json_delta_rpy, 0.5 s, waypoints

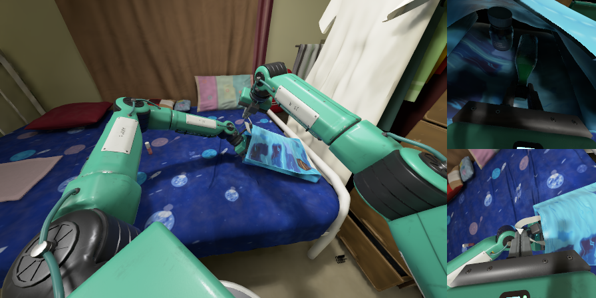R 653 341 250, 30 50 -81, 51 -81 -30, 2. L 685 279 32, 33 -68 -65, -89 -45 2, 24. Camera 124 56 507, 64 49 -59, 61 -79 0

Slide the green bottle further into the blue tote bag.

{"right": {"position": {"x": 0.0, "y": 0.3, "z": -0.1}, "rotation": {"roll": 0.1, "pitch": 0.0, "yaw": 0.0}, "grip": 0.00}, "left": {"position": {"x": 15.8, "y": -33.0, "z": -11.9}, "rotation": {"roll": -0.2, "pitch": -0.3, "yaw": 0.2}, "grip": 0.42}}
